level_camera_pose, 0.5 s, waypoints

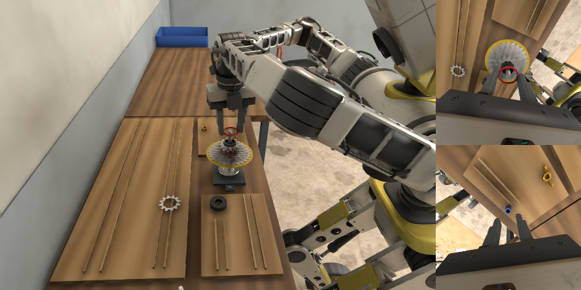R 82 458 884, 0 100 0, -89 0 46, 32. L 38 394 650, 4 100 1, 98 -4 21, 41. Base. Camera 554, 1 57 82, 100 -1 0
R520614471500600500411500546032 L510599413504600501598496521041 B500500500

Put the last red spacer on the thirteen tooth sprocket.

L509606412515599503597485521031
